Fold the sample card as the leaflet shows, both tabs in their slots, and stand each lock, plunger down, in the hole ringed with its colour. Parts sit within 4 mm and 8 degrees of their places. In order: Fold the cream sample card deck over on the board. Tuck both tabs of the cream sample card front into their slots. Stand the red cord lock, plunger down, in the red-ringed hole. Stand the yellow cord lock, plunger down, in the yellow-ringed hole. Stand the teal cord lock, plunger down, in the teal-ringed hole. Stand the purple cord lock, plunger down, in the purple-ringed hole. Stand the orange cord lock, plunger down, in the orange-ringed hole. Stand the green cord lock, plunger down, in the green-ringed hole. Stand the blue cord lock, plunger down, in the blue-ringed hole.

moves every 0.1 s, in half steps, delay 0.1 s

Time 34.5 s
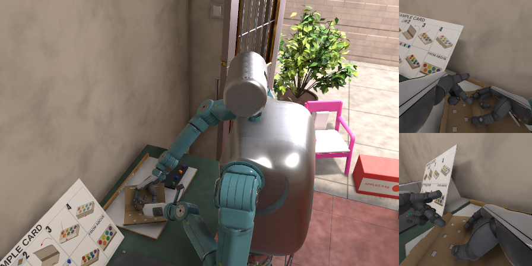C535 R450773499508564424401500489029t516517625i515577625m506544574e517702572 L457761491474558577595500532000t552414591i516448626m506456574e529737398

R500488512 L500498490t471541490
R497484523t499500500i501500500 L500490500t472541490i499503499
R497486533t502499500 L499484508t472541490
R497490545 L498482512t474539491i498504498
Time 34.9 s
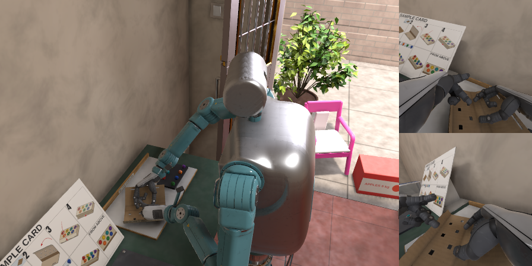C535 R450771502508564424401500490028t512518625i514577626m506544574e517699574 L457760489474558577595500532000t552414591i516447626m506456574e530737396

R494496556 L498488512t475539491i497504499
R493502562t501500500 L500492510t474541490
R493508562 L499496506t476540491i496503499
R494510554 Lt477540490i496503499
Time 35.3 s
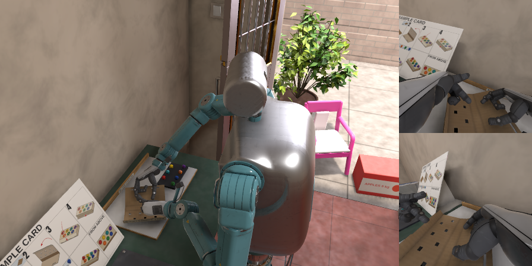C535 R449770513508564424401500490029t514517625i515577626m506544574e519696578 L457757491474557578595500532000t552413590i516445626m506456574e529737398

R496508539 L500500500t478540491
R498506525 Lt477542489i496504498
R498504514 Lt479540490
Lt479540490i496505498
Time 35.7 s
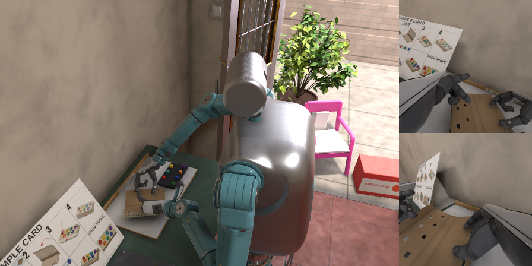C535 R448772522508564424401500490029t515517625i515577626m506544574e519696578 L457757491474557578595500532000t552413590i516444627m506456574e529737399

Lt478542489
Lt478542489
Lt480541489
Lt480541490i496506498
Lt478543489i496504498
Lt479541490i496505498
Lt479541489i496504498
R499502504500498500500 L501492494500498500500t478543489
